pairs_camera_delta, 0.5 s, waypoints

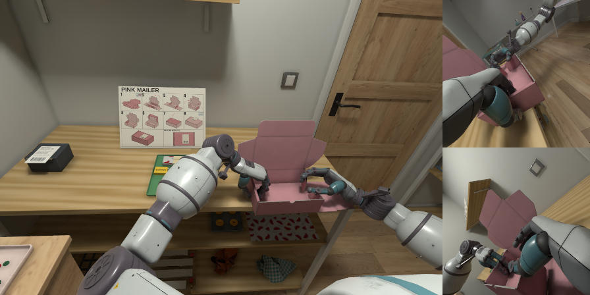R 331 135 835, -98 10 -14, -17 -69 70, 36, tips 21 30 153, 30 86 155, 6 87 154. L 123 178 847, 7 81 58, -99 12 -5, 20, tips 22 -42 151, 30 -82 154, 6 -82 154. Base. Camera 649, 6 -82 -56

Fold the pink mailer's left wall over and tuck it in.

R: position x=-1 y=+8 z=+5 rotation rx=+1.1 ry=-0.3 rz=+0.9 grip=+8 thumb thumb_x=-12 thumb_y=-9 thumb_z=-1 index index_x=+0 index_y=+0 index_z=+0 middle middle_x=+0 middle_y=+0 middle_z=+0 | L: position x=-2 y=-1 z=+1 rotation rx=+0.4 ry=+3.4 rz=-5.5 grip=-19 thumb thumb_x=+1 thumb_y=-15 thumb_z=-4 index index_x=+0 index_y=+17 index_z=-5 middle middle_x=+0 middle_y=+9 middle_z=-3 | base forward=+0 left=+0 turn_left=+0.0
